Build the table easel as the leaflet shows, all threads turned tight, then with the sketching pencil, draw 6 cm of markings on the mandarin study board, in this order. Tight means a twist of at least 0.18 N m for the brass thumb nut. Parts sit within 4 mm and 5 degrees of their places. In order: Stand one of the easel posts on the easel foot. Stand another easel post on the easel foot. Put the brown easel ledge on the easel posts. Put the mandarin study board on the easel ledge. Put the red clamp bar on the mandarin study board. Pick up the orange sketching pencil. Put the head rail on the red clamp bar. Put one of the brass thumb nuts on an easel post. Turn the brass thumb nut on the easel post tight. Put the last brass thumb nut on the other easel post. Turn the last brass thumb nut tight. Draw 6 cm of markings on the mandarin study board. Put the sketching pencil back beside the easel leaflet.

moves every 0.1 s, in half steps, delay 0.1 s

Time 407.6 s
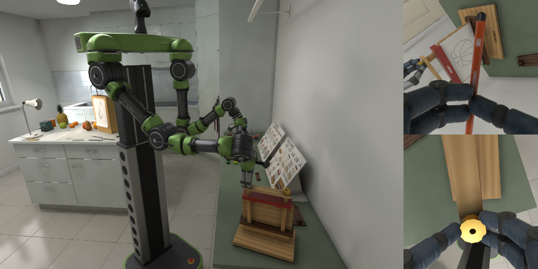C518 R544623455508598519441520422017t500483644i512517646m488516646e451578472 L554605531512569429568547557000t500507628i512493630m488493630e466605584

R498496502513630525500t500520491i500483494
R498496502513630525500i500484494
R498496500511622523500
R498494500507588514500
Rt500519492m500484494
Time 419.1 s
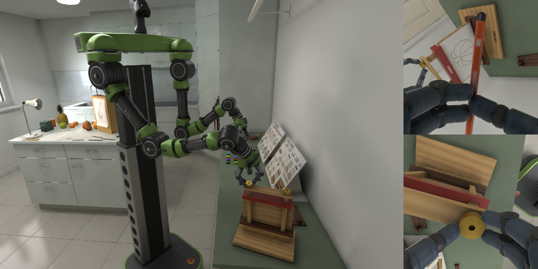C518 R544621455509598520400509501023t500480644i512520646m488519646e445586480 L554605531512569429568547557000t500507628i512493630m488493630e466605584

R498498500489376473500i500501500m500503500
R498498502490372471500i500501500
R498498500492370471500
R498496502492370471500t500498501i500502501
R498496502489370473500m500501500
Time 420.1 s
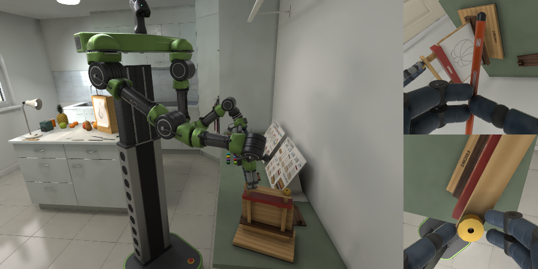C518 R544622455510598520520517404030t500476645i512523647m488524646e466558466 L554605531512569429568547557000t500507628i512493630m488493630e466605584

R494496502
hold
hold
hold
hold
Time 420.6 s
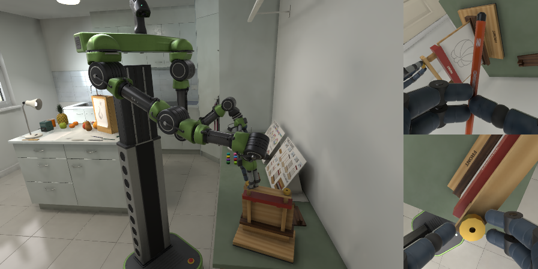C518 R544622455509597520529517406031t500475645i512524646m488524646e468554466 L554605531512569429568547557000t500507628i512493630m488493630e466605584

hold
R496500502500502500500t500504500i500495500m500496500
hold
R494502502500504500500
R494500502500506502500t500504500i500495500m500496500
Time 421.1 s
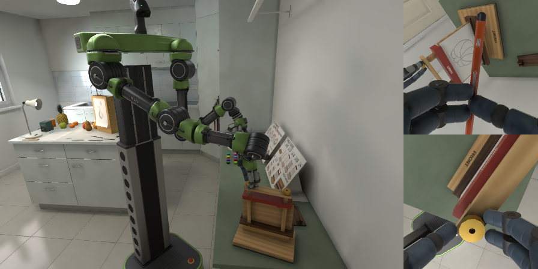C518 R544622455509597520528517406025t500478645i512520647m488521646e468555466 L554605531512569429568547557000t500507628i512493630m488493630e466605584

R494500502500512502500t500499500i500499500m500501500
R494498504502522504500t500508497i500493498m500494498
R494500504505554510500t500517493i500487495m500487495
R496498502509588519500t500521491i500484494m500483494
R496498500511614523500i500485494
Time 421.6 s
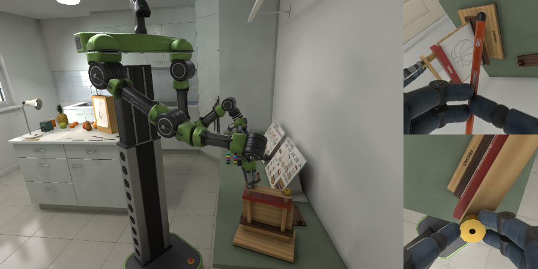C518 R544623456509598520508519402017t500483644i512516646m488518645e462564467 L554606531512569429568547557000t500507628i512493630m488493630e466605584

R496496502513624525500t500521490i500482492m500482493
R496496502513628525500t500523489i500481492m500480493
R496496502513628525500t500525488i500479491m500479492
R498496502513630525500i500480491
R498496502513630525500t500524488m500480491
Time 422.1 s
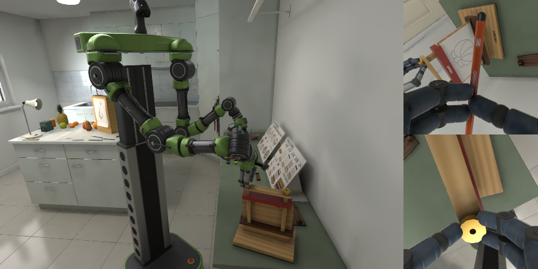C518 R544623455508598519434520428015t500483644i512515645m488517646e451578472 L554605531512569429568547557000t500507628i512493630m488493630e466605584

R498496502511630525500t500523489i500481492m500481492
R498494500511624523500
R498494500507590514500t500522490i500482493m500482493
hold
hold
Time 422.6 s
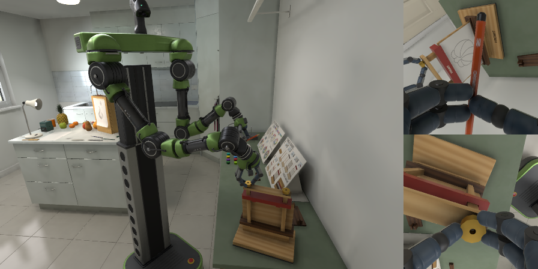C518 R544623455509597521401506510015t500483644i512515646m488517646e444587481 L554605531512569429568547557000t500507628i512493630m488493630e466605584

R498496500t500521490i500483492m500483493
hold
hold
hold
R498496500498498498500t500515494i500488496m500488496
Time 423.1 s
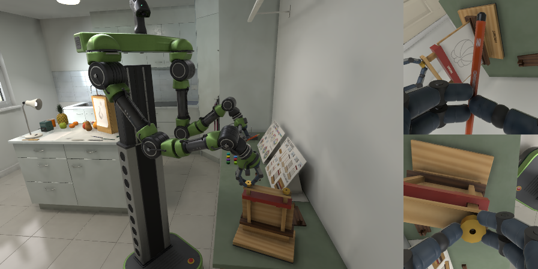C518 R544623455509597520401506514016t500483644i512515646m488517646e444587481 L554605531512569429568547557000t500507628i512493630m488493630e466605584

R498496500498494498500t500504499i500496499m500496499
R496494500498488498500t500499500i500501500m500501500
R496492498498478496500t500498500i500502500m500502500
R496492498495446490500t500497500i500503500m500503500
R496494500493412482500i500503500m500503500
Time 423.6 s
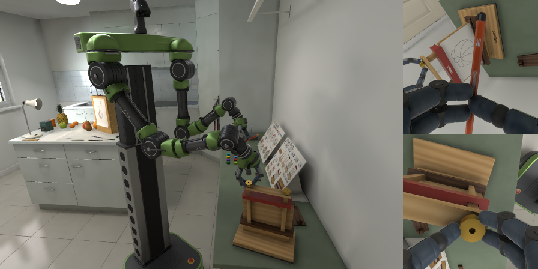C518 R544622455509598520400508505021t500480644i512518646m488519646e445586480 L554605531512569429568547557000t500507628i512493630m488493630e466605584

R496496502489386475500i500502499
R496498500489376473500t500499499
R496498502490372471500
R498498500490370471500t500501500
R498496502490370471500t500499501i500503501m500501500
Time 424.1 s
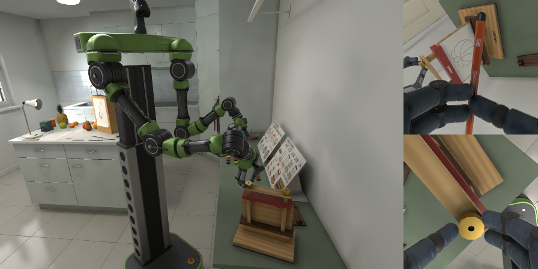C518 R544622455508598519423518438025t500478644i512520645m488521646e449580474 L554605531512569429568547557000t500507628i512493630m488493630e466605584

R498496502489370473500
R496498502489370473500t500498501m500501500
R496498504491378475500m500501500
R496498506495412484500i500501500m500501500
R494496506498452492500t500499500m500501500
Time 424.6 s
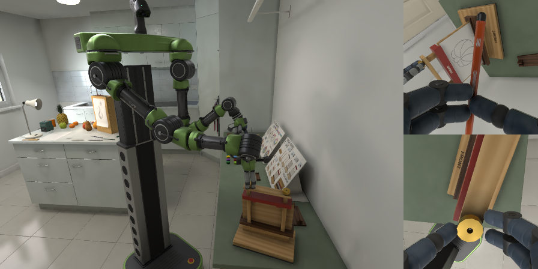C518 R544622455510598519507518402028t500477645i512523646m488522646e463562467 L554605531512569429568547557000t500507628i512493630m488493630e466605584

Rt500499500i500501500
Rm500501500
Rt500499500
hold
hold
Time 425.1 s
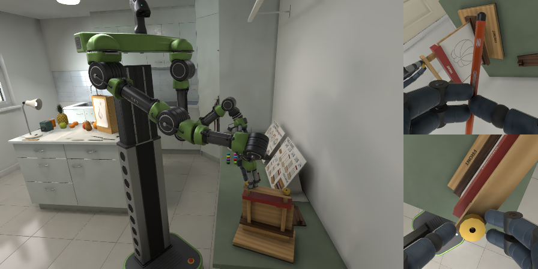C518 R544622456509597520528517406031t500476645i512523646m488524646e467555466 L554605531512569429568547557000t500507628i512493630m488493630e466605584

hold
hold
R496500502
hold
hold
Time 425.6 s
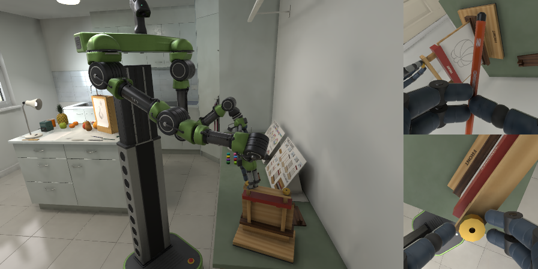C518 R544622456509598520528517406031t500475645i512523646m488524646e467555466 L554605531512569429568547557000t500507628i512493630m488493630e466605584

hold
hold
hold
hold
hold
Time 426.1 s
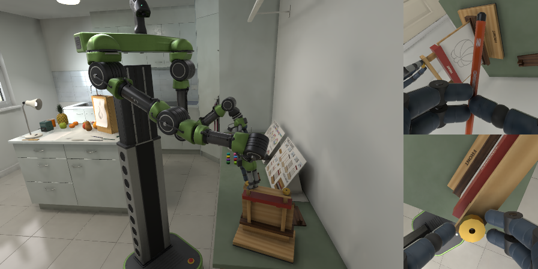C518 R544623456509598520528517406031t500475645i512523646m488524646e467555466 L554605531512569429568547557000t500507628i512493630m488493630e466605584

Rt500504500i500496500m500495500
R496498502500502500500
R496498502500504500500i500496500
R496498502500506500500t500504500i500496500m500495500
R496498502500510502500t500502500i500499500m500499500
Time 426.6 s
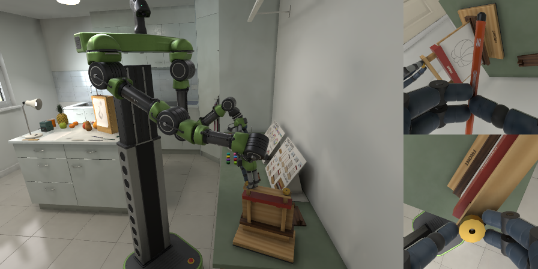C518 R544623456509598520527517405024t500479645i512520646m488520646e467556466 L554605531512569429568547557000t500507628i512493630m488493630e466605584

R496500502502520504500t500511496i500492497m500492497
R496500502505552510500t500521490i500484494m500483493
R498500500507588516500t500528486i500478491m500477490
R496498500511614523500t500523488i500482493m500479491
R496496502513626525500t500525488i500482492m500477490
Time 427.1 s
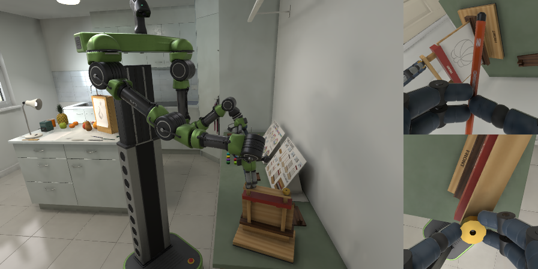C518 R544623455509598519493520402016t500483643i512515645m488518646e460568468 L554606531512569429568547557000t500507628i512493630m488493630e466605584

R496496502515628525500t500525487i500481492m500476489
R496496502513630525500
R496496502513630525500
R496496504513630525500
R498496502511630523500
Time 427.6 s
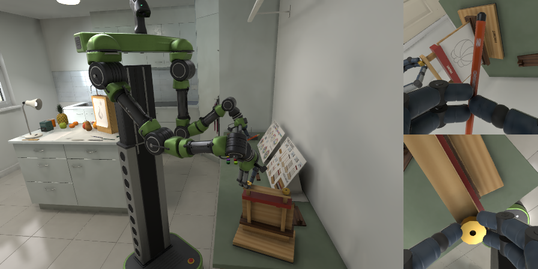C518 R544623455507598520415517449016t500483643i512515645m488518646e447583476 L554606531512569429568547557000t500507628i512493630m488493630e466605584

R498494502511624521500
R500494500507590514500
hold
Rt500523489i500483493m500477490
Rt500517493i500488496m500482493
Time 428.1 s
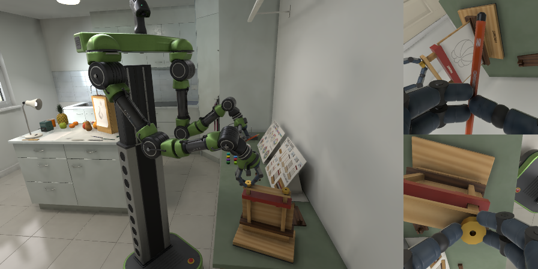C518 R544623455509597521401506513016t500483643i512515645m488518646e444587481 L554605531512569429568547557000t500507628i512493630m488493630e466605584

hold
hold
hold
hold
hold
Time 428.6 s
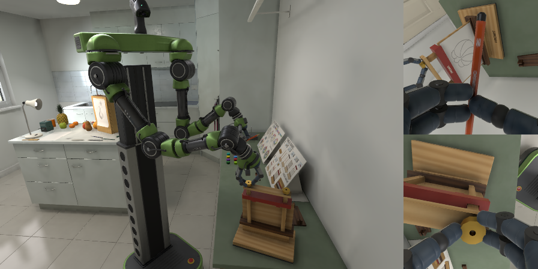C518 R544623455509598520401506514016t500483644i512515645m488518646e444587481 L554605531512569429568547557000t500507628i512493630m488493630e466605584

R498498502498498500500t500512496i500492497m500488496
R496496500498494498500t500503499i500498499m500496499
R496494500498488498500t500499500i500501500m500501500
R496492498498478494500t500498500i500502500m500502500
R496492500495446490500t500497500i500503500m500503500
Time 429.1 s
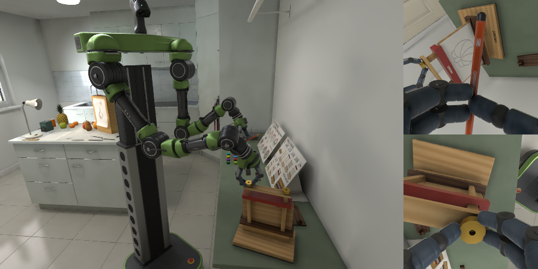C518 R544622455509598520401507510020t500481644i512516646m488519646e444587480 L554605531512569429568547557000t500507628i512493630m488493630e466605584

R496494500493412482500m500503500
R496496502491386477500i500502500m500502500
R496498500489376473500
R498498502490372471500t500501500
R498498500490370471500t500499500i500503500
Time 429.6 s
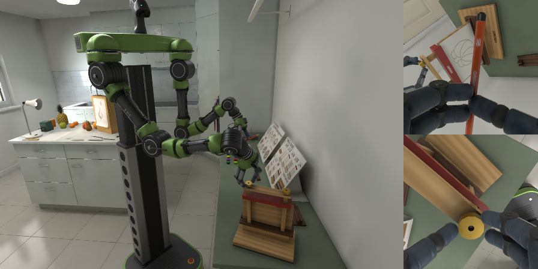C518 R544622455508598519418517446025t500478644i512519646m488522646e450580474 L554605531512569429568547557000t500507628i512493630m488493630e466605584

R498496502490370471500m500501500
R496496502489370473500
R496498502491370473500t500499500
R496498504491378475500t500498501i500502501m500501500
R496496504495412482500
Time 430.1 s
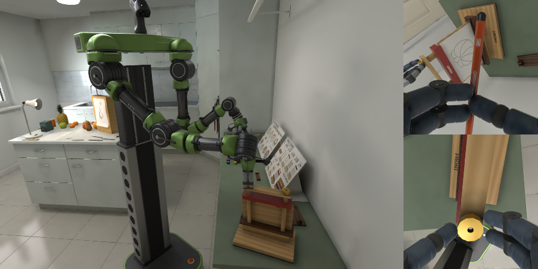C518 R544622455509598519498519402028t500477644i512522646m488523646e463562467 L554605531512569429568547557000t500507628i512493630m488493630e466605584

R494496506
R494496502498482496500
hold
hold
hold
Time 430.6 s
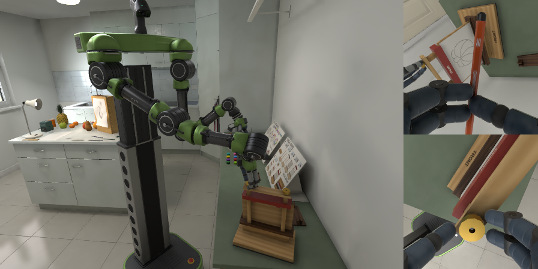C518 R544622455510597520529517406031t500475645i512524647m488524646e467556466 L554605531512569429568547557000t500507628i512493630m488493630e466605584

R496498502
hold
hold
R496500502t500502500i500497500m500498500
R496502502500502502500t500505500i500495500m500496500
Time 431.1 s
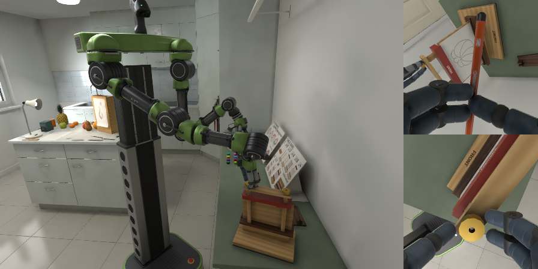C518 R544622455510598520528517406031t500475645i512524647m488524646e467556466 L554605531512569429568547557000t500507628i512493630m488493630e466605584

R496502502500504502500i500495500
R496500502500506502500t500505500i500495500m500496500
R496500504502510502500t500504500i500496500m500496500
R496498504502522504500t500507498i500494498m500495499
R496500502505554510500t500518492i500486494m500487495
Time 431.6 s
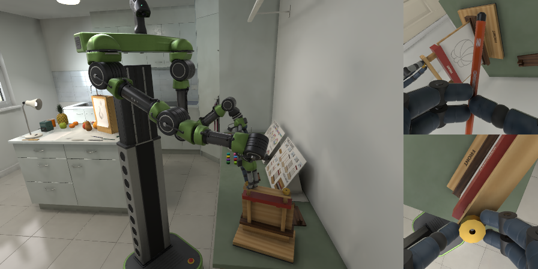C518 R544623456509598520525517405021t500480646i512518647m488519646e467556466 L554605531512569429568547557000t500507628i512493630m488493630e466605584

R496500500507588516500t500524487i500480491m500481492
R496498500511614523500t500520490i500483493m500484493
R496496502513624525500t500520491i500483494m500483494
R496496502515628525500t500521491i500481493m500482493
R498496502513630525500t500522489i500480492m500481492
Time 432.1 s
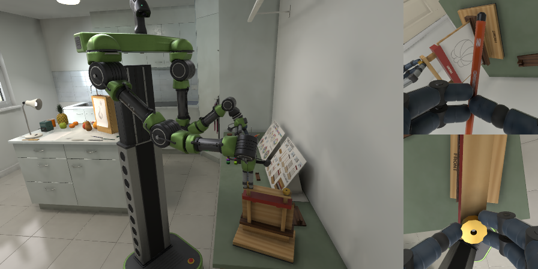C518 R544623456508598519457521412016t500484644i512516646m488518646e454575471 L554605531512569429568547557000t500507628i512493630m488493630e466605584

R498496502513630525500t500522490i500481492m500481493
R498496502511630523500m500482493
R498496502511630523500t500521490i500482493
R498496500511624523500
R500494500507590514500t500520491i500483493m500483493
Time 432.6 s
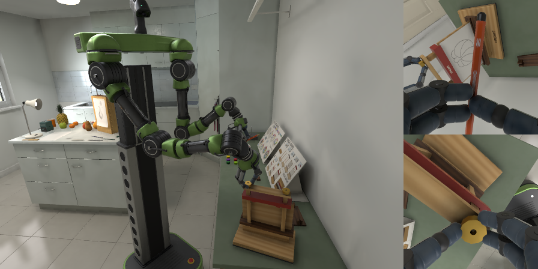C518 R544623456507598520404513475016t500483644i512516646m488517646e446585478 L554605531512569429568547557000t500507628i512493630m488493630e466605584

hold
Rm500484494
R498496500
hold
hold
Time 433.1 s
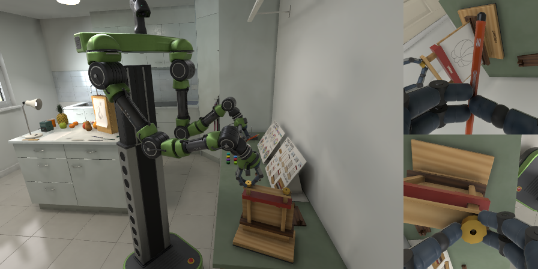C518 R545623456509598520401506514016t500483644i512516646m488517646e444587481 L554605531512569429568547557000t500507628i512493630m488493630e466605584

hold
R496496500500498500500t500514495i500488496m500488496
R496496500500494498500t500504499i500496499m500497499
R496494498498488498500t500499500i500501500m500501500
R496492498498478494500t500498500i500502500m500502500
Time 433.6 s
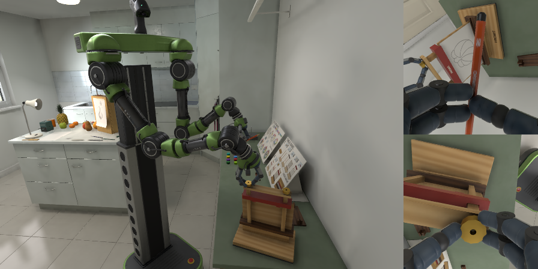C518 R544623456509598520401506512018t500482645i512517646m488518646e444587481 L554605531512569429568547557000t500507628i512493630m488493630e466605584

R496492498495446490500t500497500i500503500m500503500
R494494500493412482500i500503500m500503500
R496496502489386477500t500498500m500503500
R496498500489376473500i500503500
R498498502490372471500
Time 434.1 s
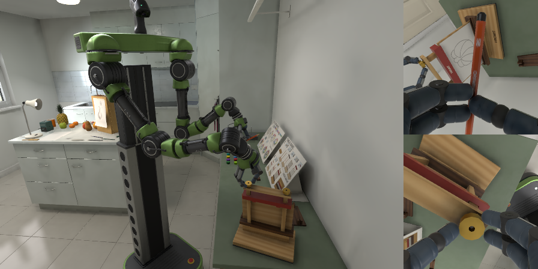C518 R544622455508598519409515462026t500478645i512521647m488522646e448582476 L554605531512569429568547557000t500507628i512493630m488493630e466605584

R498498500490372471500
R498496502490370471500t500498500i500501500m500501500
R498496502489370473500i500501500
R496496504491370473500t500498500i500501500
R496498504491378475500
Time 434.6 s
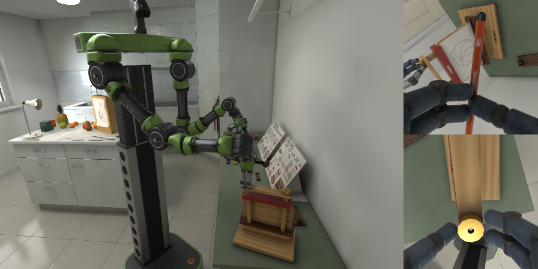C518 R544622455509598519480520404029t500477645i512523647m488523646e460567468 L554605531512569429568547557000t500507628i512493630m488493630e466605584

R496498506495412482500i500501500m500501500
Rt500499500
R494496504498482496500t500499501
R494496500498494500500
hold
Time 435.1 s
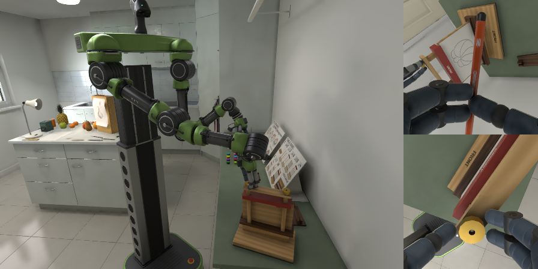C518 R544623456510597520528517405031t500476645i512524647m488524646e467556466 L554606531512569429568547557000t500507628i512493630m488493630e466605584

hold
R496498502
hold
hold
hold
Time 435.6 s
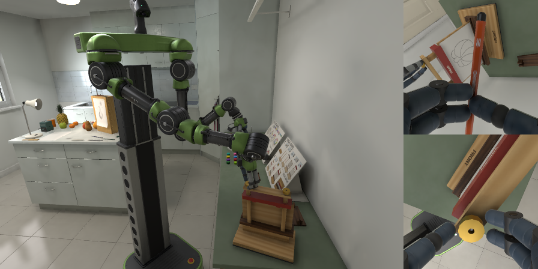C518 R544622456509598520529516406032t500475646i512524647m488524646e467555466 L554605531512569429568547557000t500507628i512493630m488493630e466605584

R494500502500502500500t500506500i500495500m500496500
hold
R494500502502504500500t500506500i500495500m500496500
R496500502502506500500t500504500i500495500m500496500
R496500502502512502500t500501500m500496500
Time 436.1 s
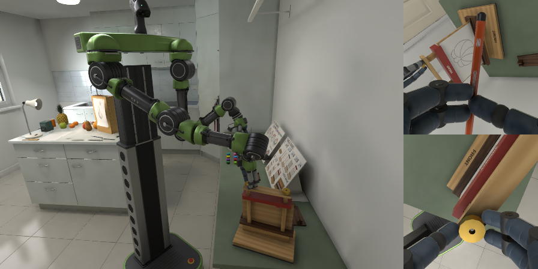C518 R544623456509598520527517405022t500480646i512519647m488520646e467556466 L554605531512569429568547557000t500507628i512493630m488493630e466605584

R498500502502522504500t500510496i500494498m500494498
R498500502503554510500t500518492i500488495m500488496
R498498502507588516500t500521490i500487494m500486494
R496498502511614523500t500517492i500489495m500487495
R496496502513624525500t500518493i500488496m500485495
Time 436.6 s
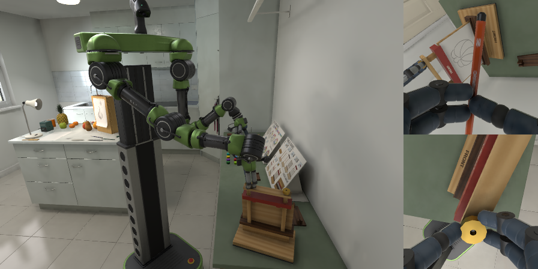C518 R544623456509598519492520402017t500484644i512516646m488519646e460568468 L554606531512569429568547557000t500507628i512493630m488493630e466605584

R496496502515628525500t500519492i500486495m500484494
R498496502513630525500t500520491i500485494m500482493
R498496500513630525500
R498496502513630525500m500483494
R498496502511630523500t500519492
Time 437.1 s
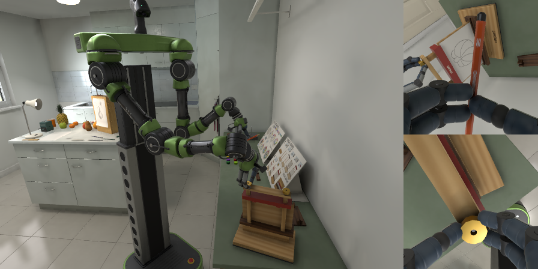C518 R544623456507598520415517449016t500484644i512516646m488519646e448583476 L554605531512569429568547557000t500507628i512493630m488493630e466605584

R498496500511624521500
R498494500507590514500
hold
Ri500486495
R498496500
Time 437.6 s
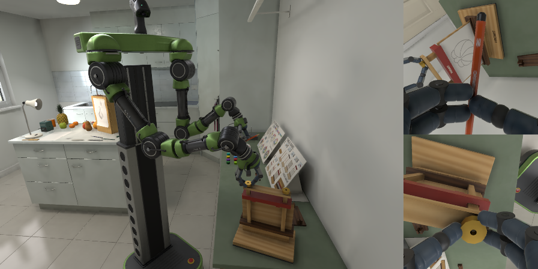C518 R544623456509597521401506512016t500484644i512516646m488519646e444587481 L554605531512569429568547557000t500507628i512493630m488493630e466605584

R498496500
Rt500518492i500487495m500484494
hold
Rt500511496i500492497m500490497
R496496500498496498500t500502500i500499500m500498500
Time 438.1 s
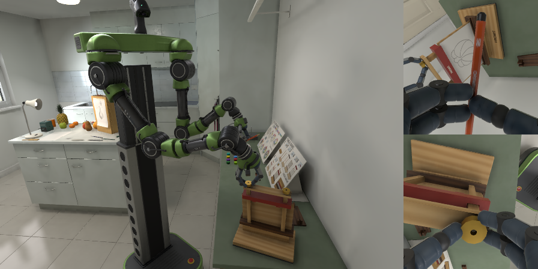C518 R545623456509598520401506514016t500484644i512516646m488519646e444587481 L554605531512569429568547557000t500507628i512493630m488493630e466605584

R496494500498492498500t500499500i500501500m500501500
R496492500498486498500t500498500i500502500m500502500
R496492500498470494500t500497499i500503499m500503499
R496494500495436488500t500497500i500504500m500504500
R494496500491404479500t500497500m500503500
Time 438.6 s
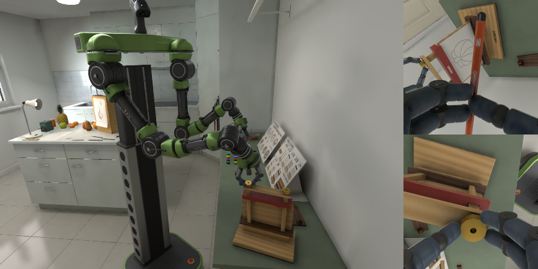C518 R544622455509598520400508502023t500480645i512519646m488522646e445586480 L554605531512569429568547557000t500507628i512493630m488493630e466605584

R496496500489382475500i500502500m500501500
R498498500489372473500t500498500i500502500
R498498500490370471500t500498500
R498498502490370471500t500498500
R498498502490370471500t500498500i500501500
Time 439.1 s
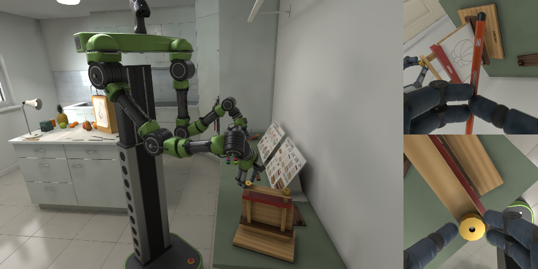C518 R544622455508598519435520427029t500477645i512523646m488524646e452577472 L554605530512569429568547557000t500507628i512493630m488493630e466605584

R498498504491384475500
R496496504497422484500
R496496504i500501501
hold
hold
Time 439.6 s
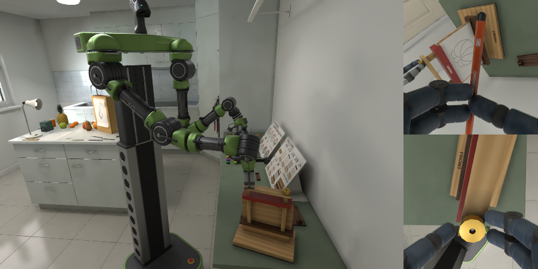C518 R544622456509597520492521403031t500475645i512524646m488524646e461566468 L554606531512569429568547557000t500507628i512493630m488493630e466605584

Rm500500501
hold
hold
hold
hold
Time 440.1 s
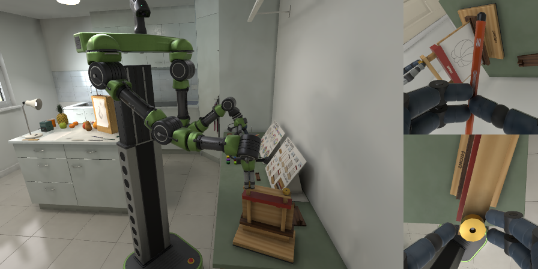C518 R544622456509597520492521403031t500475645i512524647m488524647e461566468 L554605531512569429568547557000t500507628i512493630m488493630e466605584

R496500502t500504501i500494500m500494500
R496502500500502500500
R496504500500504500500t500504500m500494499
R498502500500506502500i500499500m500498500
R498500502500510502500t500507497i500495498m500494498
